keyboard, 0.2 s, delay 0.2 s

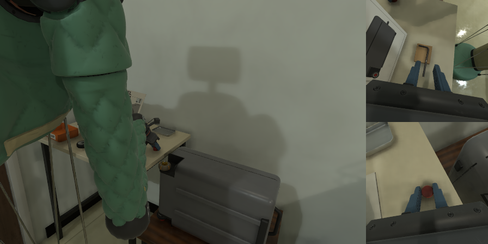R -105 542 1058, 40 80 46, 75 0 -66, 27. L -395 486 1037, 52 80 -30, -50 0 -87, 30. Base. Camera 559, 2 35 94, 100 -7 0

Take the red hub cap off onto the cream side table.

R> x26 L> f18
